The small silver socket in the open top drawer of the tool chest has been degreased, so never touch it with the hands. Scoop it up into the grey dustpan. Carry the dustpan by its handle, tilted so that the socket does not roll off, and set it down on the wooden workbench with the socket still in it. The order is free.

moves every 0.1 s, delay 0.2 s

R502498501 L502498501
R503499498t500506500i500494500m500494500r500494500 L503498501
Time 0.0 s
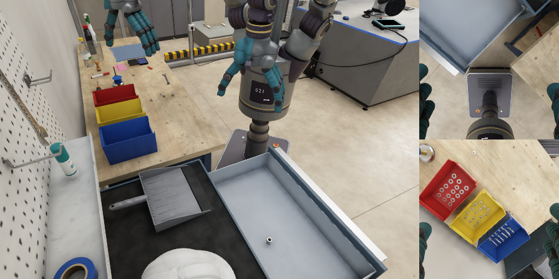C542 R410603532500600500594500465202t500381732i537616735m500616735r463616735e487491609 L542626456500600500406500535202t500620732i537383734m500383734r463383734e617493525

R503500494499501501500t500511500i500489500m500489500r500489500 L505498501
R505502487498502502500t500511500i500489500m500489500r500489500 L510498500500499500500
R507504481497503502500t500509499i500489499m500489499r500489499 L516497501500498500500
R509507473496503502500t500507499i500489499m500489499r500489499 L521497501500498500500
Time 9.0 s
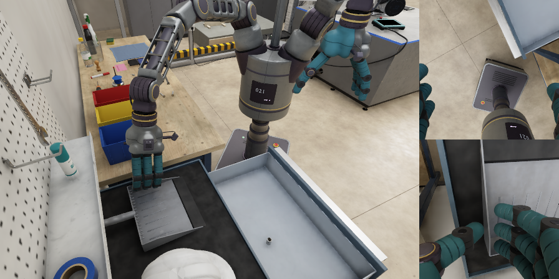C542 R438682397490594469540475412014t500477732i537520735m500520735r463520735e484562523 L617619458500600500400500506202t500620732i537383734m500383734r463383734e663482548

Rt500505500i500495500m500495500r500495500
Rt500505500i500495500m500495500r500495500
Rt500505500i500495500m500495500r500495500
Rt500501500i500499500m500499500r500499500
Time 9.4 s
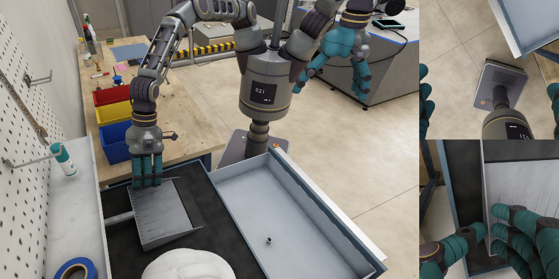C542 R438682397490594469540475412003t500483732i537514735m500514735r463514735e484562523 L617619458500600500400500506202t500620732i537383734m500383734r463383734e663482548

Rt500510496i500496498m500496498r500494497
Rt500519490i500491495m500490495r500489494
Rt500527486i500487494m500486494r500485493
Rm500487494
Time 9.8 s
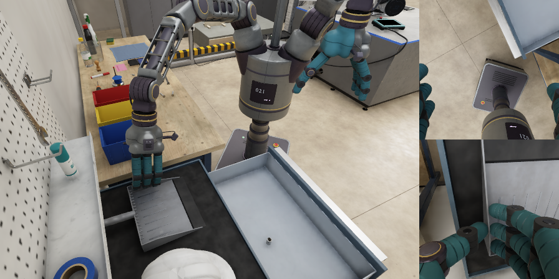C542 R439683397490594469540475412000t500485731i537511734m500512734r463513734e484563523 L617619458500600500400500506202t500620732i537383734m500383734r463383734e663482548

Ri500488495m500486494r500485494
hold
R500496501
hold
hold
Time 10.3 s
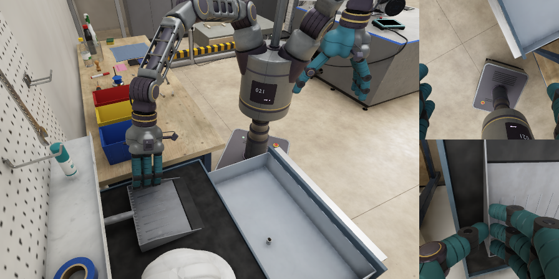C542 R438682397490594469540475412000t500486731i537510733m500511734r463512734e484563523 L617619458500600500400500506202t500620732i537383734m500383734r463383734e663482548

R501498502
hold
R501496502500500499500
R503493502501500499500
R505490503503500498500
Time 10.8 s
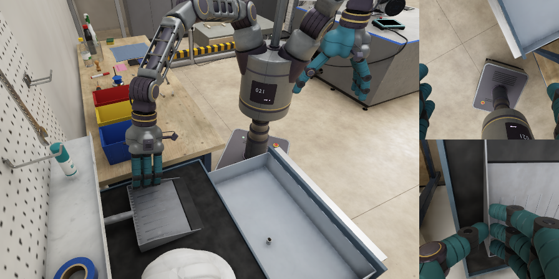C542 R438682397490595469540475412000t500486731i537510733m500511734r463512734e484563523 L617619458500600500400500506202t500620732i537383734m500383734r463383734e663482548

R508487503505500497500
R510487508505500496500
R515490515504500497500
R518493522
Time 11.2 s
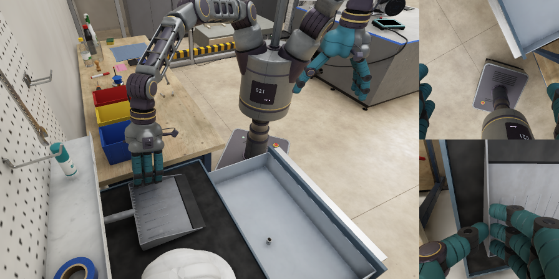C542 R442678398494597475539479410000t500486731i537511734m500511734r463511734e486565522 L617619458500600500400500506202t500620732i537383734m500383734r463383734e663482548

R521495526
R519497526
R516500522i500486494r500487495
R511503515499500500500
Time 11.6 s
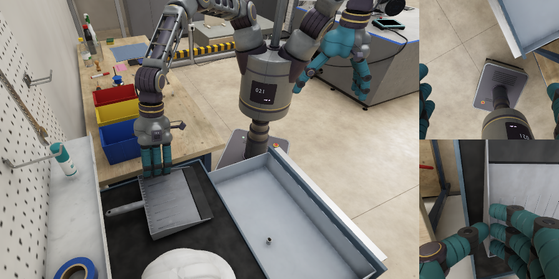C542 R450677408494597476539480410000t500486731i537511734m500511734r463511734e485549528 L618619458500600500400500506202t500620732i537383734m500383734r463383734e663482548

R506506509497500501500
R502506505497500501500
R502506504497499501500
R502504503497499501500
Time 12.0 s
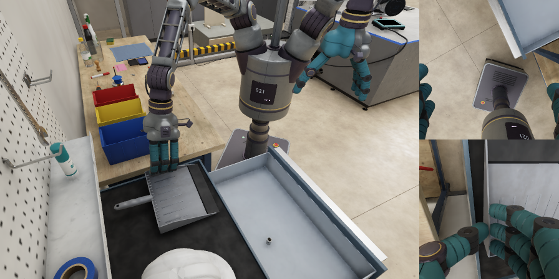C542 R452680412491596472539477411000t500486731i537511734m500511734r463511734e486542531 L617619458500600500400500506202t500620732i537383734m500383734r463383734e663482548

R502502503497500501500
R501500502
hold
hold
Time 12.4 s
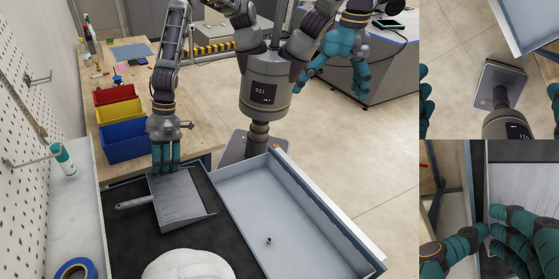C542 R453682413490594468540474412000t500486731i537511734m500511734r463511734e486540532 L617619458500600500400500506202t500620732i537383734m500383734r463383734e663482548

hold
hold
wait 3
R500499501t500513494i500493497m500493497r500493497
Rt500501500i500499500m500499500r500499500
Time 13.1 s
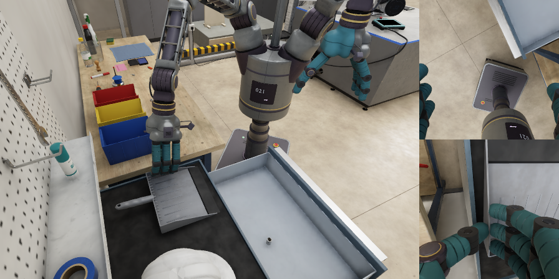C542 R453683413490594468540475412000t500486731i537511734m500511734r463511734e486541532 L617619458500600500400500506202t500620732i537383734m500383734r463383734e663482548

R501498502t500499500i500501500m500501500r500501500
R501498502t500499500i500502500m500502500r500502500
Rt500498499i500502499m500502499r500502499
R500498501t500498499i500502499m500502499r500503499
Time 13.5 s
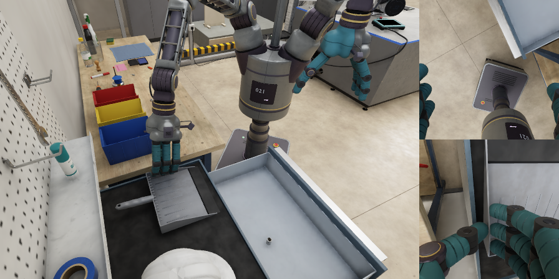C542 R453683413490594468540475412002t500484731i537513734m500513734r463514735e486540532 L617619458500600500400500506202t500620732i537383734m500383734r463383734e663482548

Rt500490500i500510500m500509500r500509500
Rt500484501i500515501m500514501r500514501
Rt500481501i500519501m500519501r500518501
Rt500485500i500515500m500516500r500515500
Rt500491500i500510500m500510500
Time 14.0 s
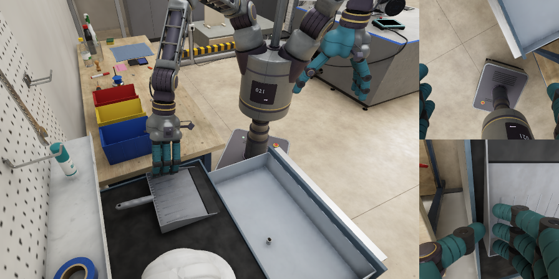C542 R453683413490594468540475412022t500473732i537524734m500523734r463524735e486540532 L617619458500600500400500506202t500620732i537383734m500383734r463383734e663482548

hold
hold
hold
hold
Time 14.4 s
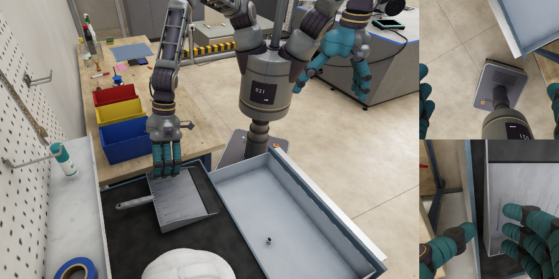C542 R453683413490594468540475412046t500461732i537536734m500536734r463536734e486540532 L617619458500600500400500506202t500620732i537383734m500383734r463383734e663482548

hold
R500497501
hold
R501495501
R501492502
R501485502
R501477503
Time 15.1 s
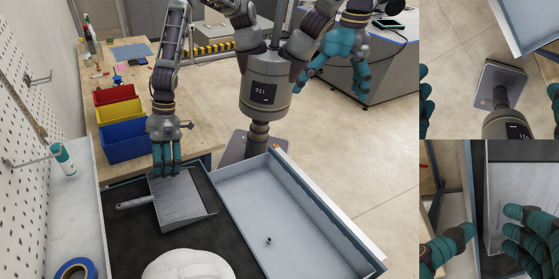C542 R453682413490594468540474412046t500461732i537536734m500536734r463536734e486540533 L617619458500600500400500506202t500620732i537383734m500383734r463383734e663482548

R500473501500500501500
R498473497500500503500
R496478488499501507500
R492483474498501512500
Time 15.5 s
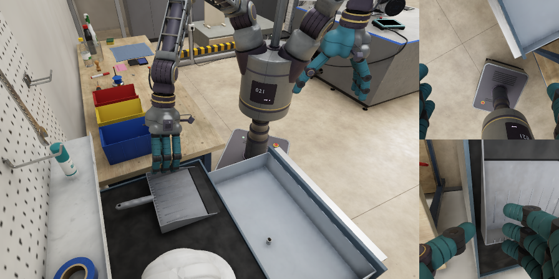C542 R453673413489594468540475412046t500461732i537536734m500536734r463536734e488534535 L617619458500600500400500506202t500620732i537383734m500383734r463383734e663482548

R488490463498501517500
R486493456497502520500
R486494453495502522500
R485494453495501523500
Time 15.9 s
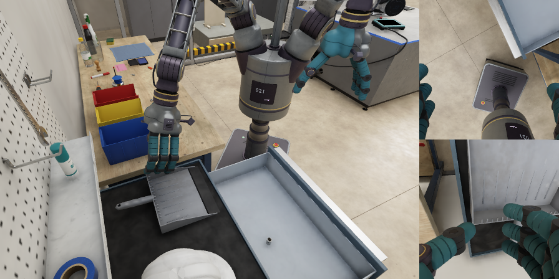C542 R448667401472590466544480412046t500461732i537536734m500536734r463536734e502539524 L617619458500600500400500506202t500620732i537383734m500383734r463383734e663482548

R486496458495501522500
R488501465495501518500
R491506476496500513500 L499498502
R494508488
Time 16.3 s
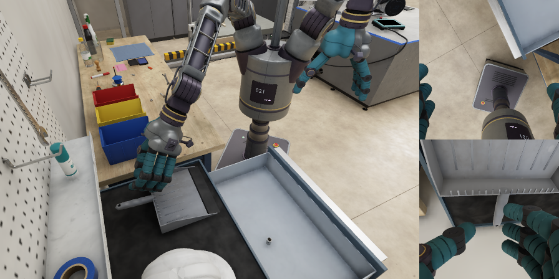C542 R440665382448577464546489412047t500461732i537536734m500536734r463536734e518556510 L618619458500600500400500506202t500620732i537383734m500383734r463383734e663482548

R496506496497499504500
R498502500
hold
R500498502 L500499501
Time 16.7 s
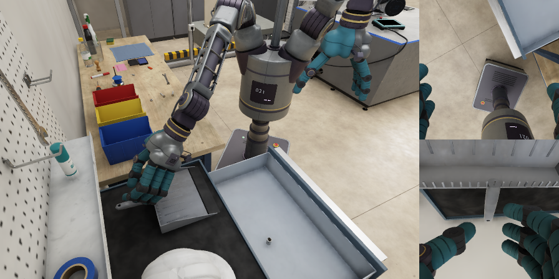C542 R437668376441571462546491412047t500461732i537536734m500536734r463536734e522562507 L618619458500600500400500506202t500620732i537383734m500383734r463383734e663482548

hold
hold
hold
R498498502
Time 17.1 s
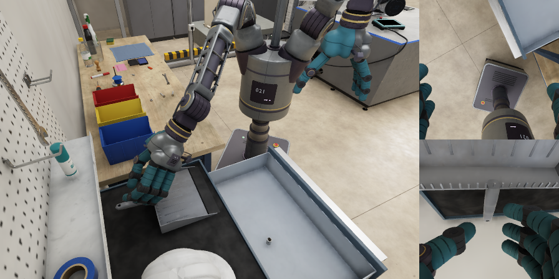C542 R437668376441571461547491412047t500461732i537536734m500536734r463536734e522562507 L618619458500600500400500506202t500620732i537383734m500383734r463383734e663482548

hold
hold
R499498502
hold
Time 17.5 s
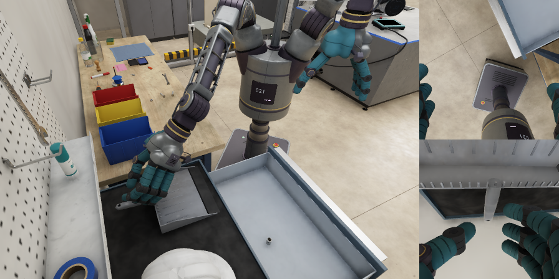C542 R437669376441571461547491412047t500461732i537536734m500536734r463536734e522562507 L618619458500600500400500506202t500620732i537383734m500383734r463383734e663482548

R500499502t500502500i500498500m500498500r500498500
R498504500t500505500i500496500m500496500r500495500 L499498502
R496510498
R493517496499500500500t500505500i500496500m500496500r500495500
R492522495498500500500t500505500i500496500m500496500r500495500
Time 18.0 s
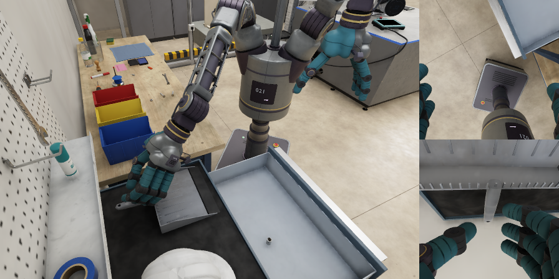C542 R436671375441571462547491412040t500465732i537533734m500533734r463532734e521565506 L618619458500600500400500506202t500620732i537383734m500383734r463383734e663482548

R492520496t500505500i500496500m500496500
R495515497498499501500t500504500i500496500m500496500r500496500
R498506499t500504500i500496500m500496500r500496500
R499501502t500504500i500496500m500496500r500496500
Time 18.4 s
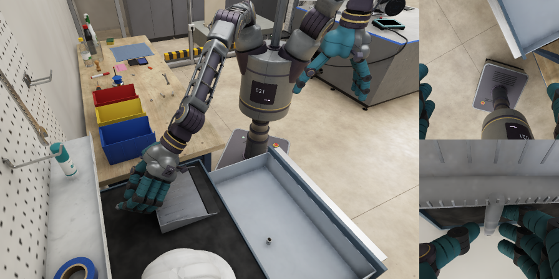C542 R433680372441570461546490412031t500470732i537529734m500529734r463528734e518576505 L617619458500600500400500506202t500620732i537383734m500383734r463383734e663482548

Rt500504500i500496500m500496500r500496500
Rt500504500i500496500m500496500r500496500
Rt500504500i500496500m500496500r500496500
R500498502t500504500i500496500m500496500r500496500
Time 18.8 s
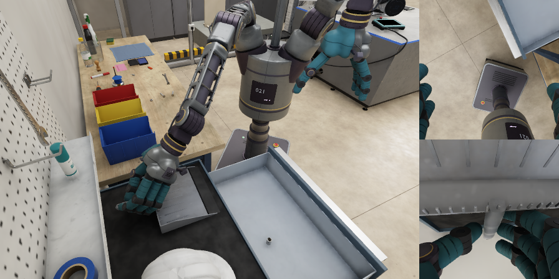C542 R432680372441570460547489412022t500474732i537524734m500524734r463523734e519576505 L617619458500600500400500506202t500620732i537383734m500383734r463383734e663482548

Rt500499500i500496500m500501500r500496500
Ri500496500m500501500r500496500
Ri500496500r500495500
Ri500496500r500495500
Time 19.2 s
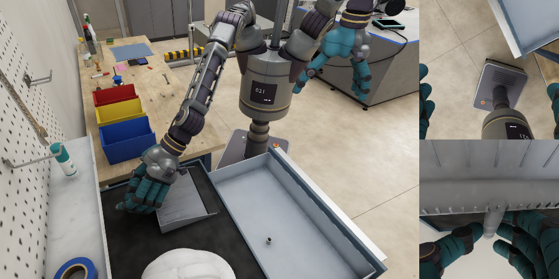C542 R432680372440570460547489412021t500475732i537520734m500524735r463518734e519576505 L617619458500600500400500506202t500620732i537383734m500383734r463383734e663482548

Ri500496500r500495500
Ri500495500r500495500
Ri500501500r500495500
Rt500504499i500499499m500498499r500499499
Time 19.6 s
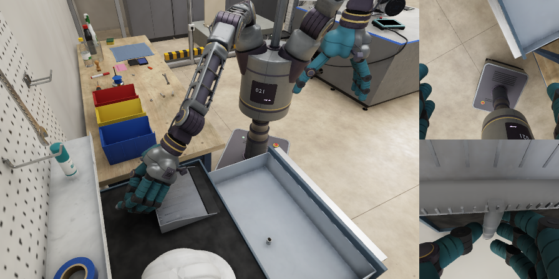C542 R432681372440570460547489412022t500474732i537516735m500524735r463513734e519576505 L617619458500600500400500506202t500620732i537383734m500383734r463383734e663482548

Rt500511496i500496498m500494498r500497498
Rt500513495i500493497m500493497r500497497
Rt500512495i500492497m500493498r500496498
Rt500513495i500492497m500491497r500496498
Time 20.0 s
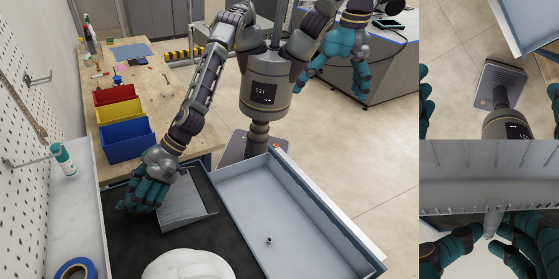C542 R432681372440570460547489412018t500477731i537516734m500523734r463509733e519576505 L617619458500600500400500506202t500620732i537383734m500383734r463383734e663482548

Rt500515494i500491497m500489497r500496499
Rt500518493i500490496m500487496r500495498
Rt500520491i500489495m500485495r500495498
Rt500522490i500488495m500483494r500495498
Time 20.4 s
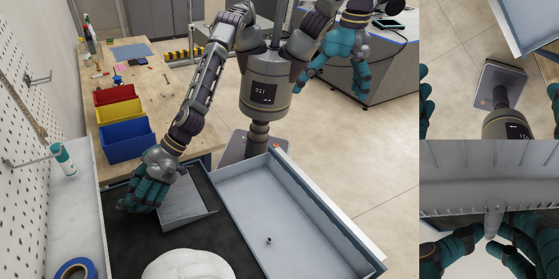C542 R432681372440569460547489412016t500479730i537514733m500524734r463504731e519576505 L617619458500600500400500506202t500620732i537383734m500383734r463383734e663482548

R501497502t500521490
R502497502t500522490i500488495m500481493r500497499
hold
hold
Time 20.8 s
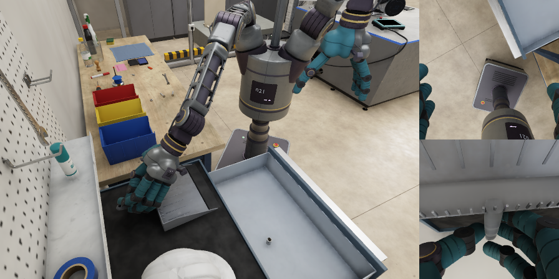C542 R433680372440569460547489412016t500480730i537513733m500524734r463500729e519576505 L617619458500600500400500506202t500620732i537383734m500383734r463383734e663482548

R500498502500500499500
hold
R501496503
R501494503
R502490503501500498500
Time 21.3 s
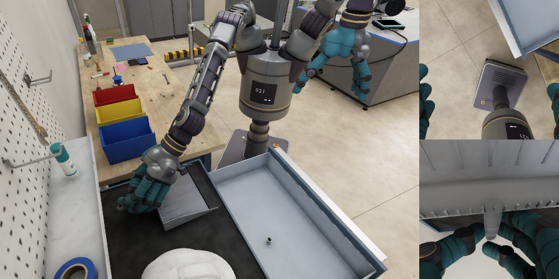C542 R433681372440569460547489412016t500480730i537512733m500524734r463499729e519575505 L617619458500600500400500506202t500620732i537383734m500383734r463383734e663482548

R503487503502500497500
R505483502501499496500
R510481500501498496500
R517480496501496497500i500488495m500479493
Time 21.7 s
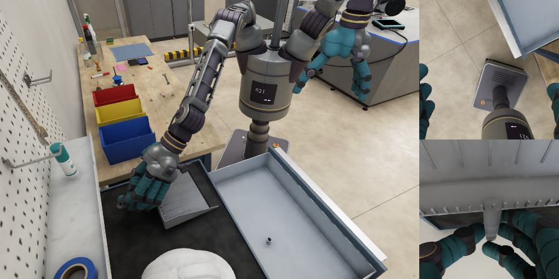C542 R434677372442571460547489412016t500481730i537513733m500524734r463499729e518572506 L617619458500600500400500506202t500620732i537383734m500383734r463383734e663482548

R527481489501494498500
R536483483500492500500
R545484479498490501500
R550486478498489502500
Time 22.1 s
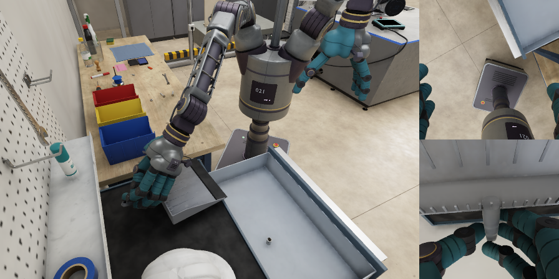C542 R443670368446572456553488416016t500481730i537512733m500524734r463499729e521565506 L617619458500600500400500506202t500620732i537383734m500383734r463383734e663482548

R552485478498488502500
R553485479498488501500
R554485480498488501500
R555486481498488502500
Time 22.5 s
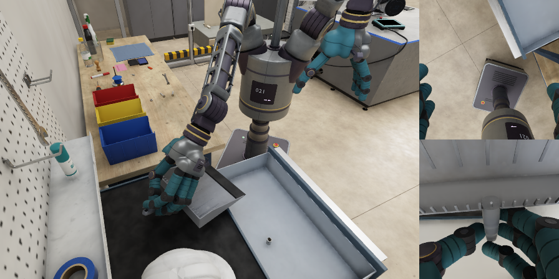C542 R464664357452568445567488427016t500481730i537512733m500524734r463499728e531560506 L618619458500600500400500506202t500620732i537383734m500383734r463383734e663482548

R556486483497488502500
R557486484497488502500
R557486485498488502500t500520491m500479492r500499499
R558487486498488502500
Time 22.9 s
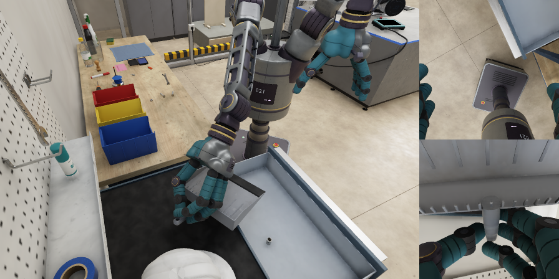C542 R489659347460563434580489441016t500481730i537512733m500524734r463499728e543557506 L618619458500600500400500506202t500620732i537383734m500383734r463383734e663482548

R558487488498488502500
R559487490497488502500i500489496r500501501
R560486490497488502500
R559486490497487502500
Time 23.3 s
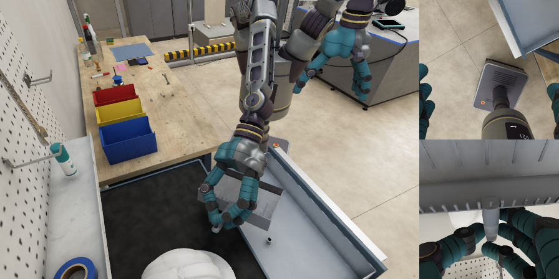C542 R515654340470559425589490456016t500481730i537512733m500524734r463498728e555555507 L618619458500600500400500506202t500620732i537383734m500383734r463383734e663482548

R555487488496487502500
R551488487494486501500
R548488485491485500500m500478492r500499500
R545486485490485499500
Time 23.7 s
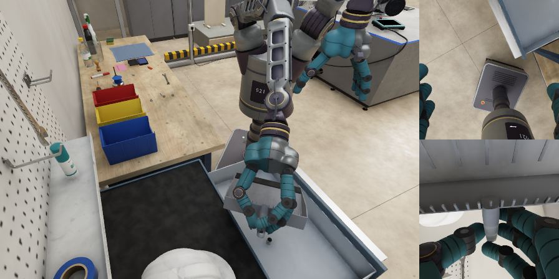C542 R541648333482552417596492475016t500481730i537512734m500524734r463498728e566557507 L618619458500600500400500506202t500620732i537383734m500383734r463383734e663482548

R543486486489485499500
R541484487488485499500
R540485490488485499500e516539496
R538485492488485499500e505537493
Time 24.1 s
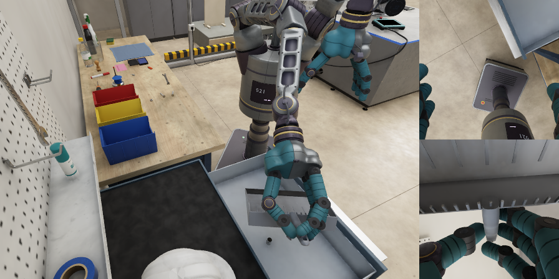C542 R561643325503539408599490499016t500481730i537512734m500524734r463497728e579568507 L618619458500600500400500506202t500620732i537383734m500383734r463383734e663482548

R538487494487485499500e494534492
R535487496487485499500e486533491
R533490499488485499500
R530490501489485499500
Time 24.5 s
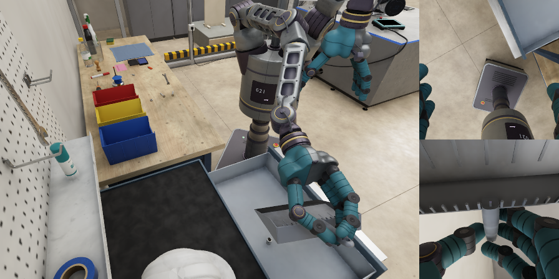C542 R580636320525522406597491523016t500481730i537512734m500524734r463497728e580580505 L618619458500600500400500506202t500620732i537383734m500383734r463383734e663482548

R524491502490487498500
R517494504492490499500
R510495504494493499500
R505496504497495499500 L500498502
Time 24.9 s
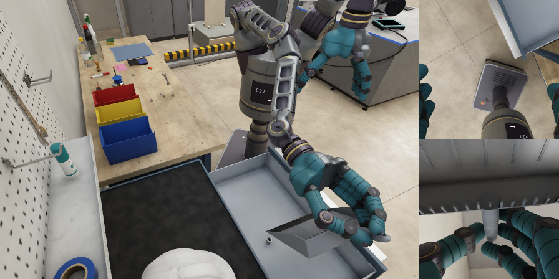C542 R593633320543508410590495543016t500481730i537512734m500524734r463497728e573591503 L618619458500600500400500506202t500620732i537383734m500383734r463383734e663482548

Rt500519492r500501501
R498496503
hold
R499497503500500501500
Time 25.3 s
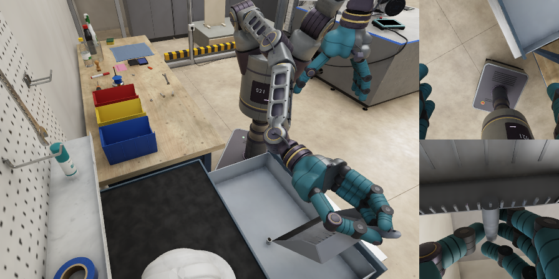C542 R596633320548503412588496548016t500480730i537512734m500524734r463497729e570594502 L618619458500600500400500506202t500620732i537383734m500383734r463383734e663482548

hold
hold
R499499503 L499499502
R499503503r500500499e495513499 L499504502e497507495
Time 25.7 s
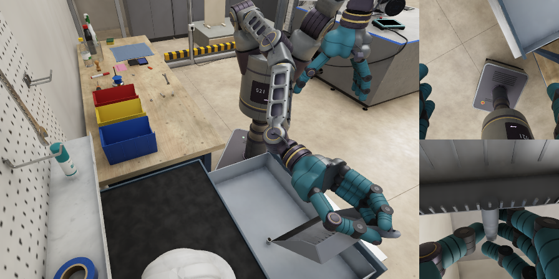C542 R596633320548503412588497548016t500480730i537512734m500524734r463498729e570594502 L618619458500600500400500506202t500620732i537383734m500383734r463383734e663482548

R499510503e495521499 L499511502e497515495
R499518502e495527499 L500518502e497521495
R499522502e493531499 L499523501e496522494
R499522502e493531499 L499524502e495522494
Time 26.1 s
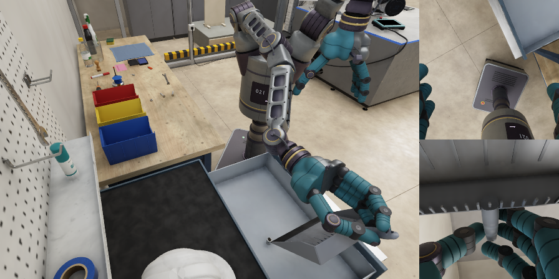C542 R596638320548504412588497548016t500480730i537512734m500524734r463497728e570600502 L618624458500600500400500506202t500620732i537383734m500383734r463383734e663487548

R499519503e494528499 L499520502e496522495
R499517503e495527499 L499518502e497522496
R499516503e495527499 L500518502e497522496
R500518503e495528499 L499520502e497522495
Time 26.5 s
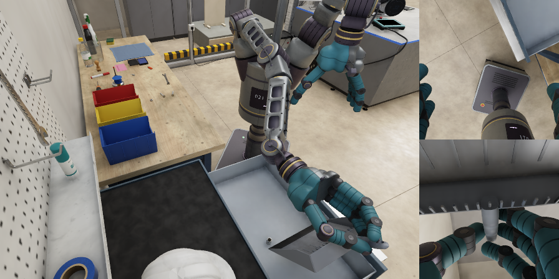C542 R596648320548503412588497548016t500480730i537512734m500524734r463498728e569610502 L618634458500600500400500506202t500620732i537383734m500383734r463383734e663497547

R500517502e495526499 L499519502e497521496
R499517502e495526499 L500518502e497521496
R499516503e495525499 L499517502e497521496
R499517503e495525499 L499518502e497521496
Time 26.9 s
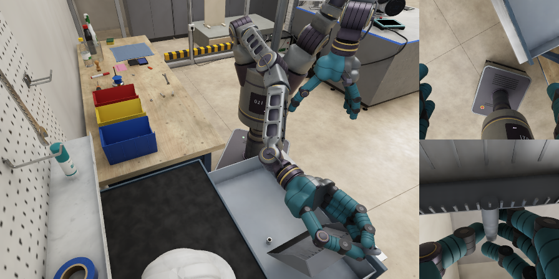C542 R596657320548503412588497548016t500480730i537512734m500524734r463498728e569619502 L618643458500600500400500506202t500620732i537383734m500383734r463383734e663506547

R500514503e496524499 L499516502e498521497
R499509503e497519500 L500510502e499519498
R500501503501500501500
hold
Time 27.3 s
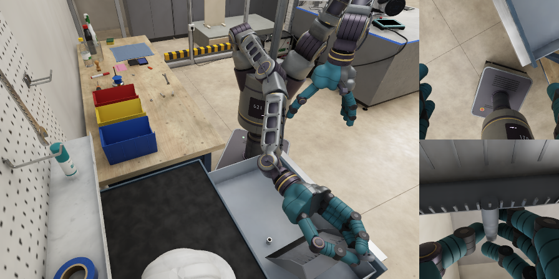C542 R596665320548503412588497548016t500480730i537512734m500524734r463498728e570627502 L618651458500600500400500506202t500620732i537383734m500383734r463383734e663514548

hold
R498500502
hold
R499499502 L499499501
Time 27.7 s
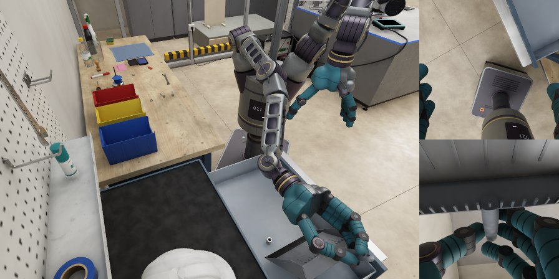C542 R596665320548504412588497548016t500480730i537512734m500524734r463498728e570627502 L618651458500600500400500506202t500620732i537383734m500383734r463383734e663515548

R500501504501500500500m500477491r500501501
R499506504502501500500
R498513504504502500500
R497518504505503500500
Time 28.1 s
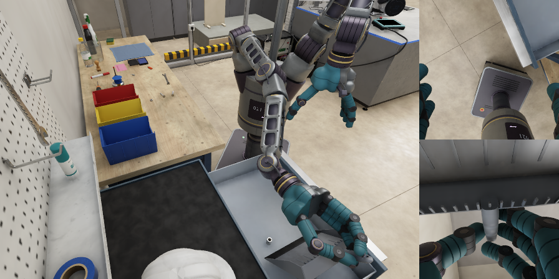C542 R596666320548504412588497548016t500480730i537512734m500524734r463498728e570627502 L618651458500600500400500506202t500620732i537383734m500383734r463383734e663515548

R497518504505503501500
R497515504506502502500
R498512504507501503500
R498510505508500504500
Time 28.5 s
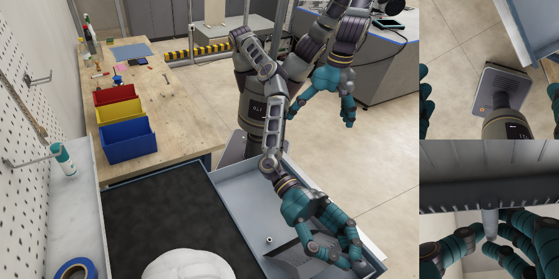C542 R594675321544510411590494544016t500480730i537512734m500524734r463498729e573627503 L618651458500600500400500506202t500620732i537383734m500383734r463383734e663515548

R498511506508500504500
R497513507509500504500
R497516509510500504500
R495517510510500504500
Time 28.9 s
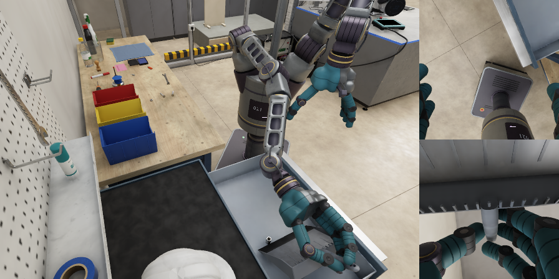C542 R594682322543521413590494543016t500480730i537511734m500524734r463498729e574625503 L618651458500600500400500506202t500620732i537383734m500383734r463383734e663515548

R494519513510500505500
R493520515510499505500t500519493i500491496
R493520518510499505500
R492519520510500505500
